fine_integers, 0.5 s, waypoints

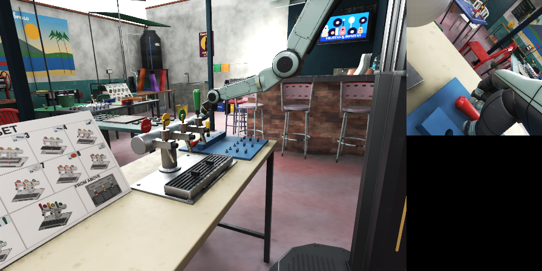R 676 -151 815, 0 -17 -98, 100 -3 0, 35, tips 20 29 149, 31 83 150, 8 83 150, -13 48 80. Base. Camera 261 948 1149, 31 -92 -25, -95 -31 -4
67563,-15060,81487,21677,20932,-1873,3473,1963,2922,14886,3052,8320,15011,817,8291,14979,-1327,4843,7996,0,0,0

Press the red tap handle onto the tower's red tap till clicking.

67617,-15080,81334,21637,21067,-1772,3479,1994,2923,14871,3050,8341,15015,815,8312,14987,-1328,4846,8024,2,0,-3
